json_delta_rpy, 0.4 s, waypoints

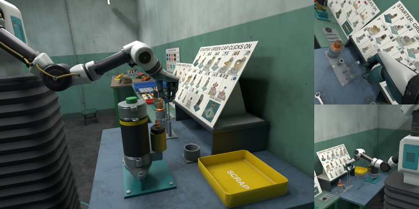R 650 -191 174, 9 -1 -100, 86 50 7, 3, tips 15 36 124, 24 54 126, 6 53 126, -11 43 56, -22 41 51. Base. Camera 460 -960 361, 17 95 -25, 98 -20 -7

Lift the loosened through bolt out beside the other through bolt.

{"arm": {"position": {"x": -0.2, "y": -0.6, "z": 0.1}, "grip": 0.67, "thumb": {"thumb_x": -0.1, "thumb_y": -33.7, "thumb_z": 0.0}, "index": {"index_x": 0.1, "index_y": 32.7, "index_z": -0.2}, "middle": {"middle_x": 0.0, "middle_y": 35.9, "middle_z": -0.1}, "ring": {"ring_x": 0.0, "ring_y": -1.0, "ring_z": 4.0}, "little": {"little_x": 0.0, "little_y": -1.0, "little_z": 4.0}}, "base": {"forward": 0.0, "left": 0.1, "turn_left": 0.0}}
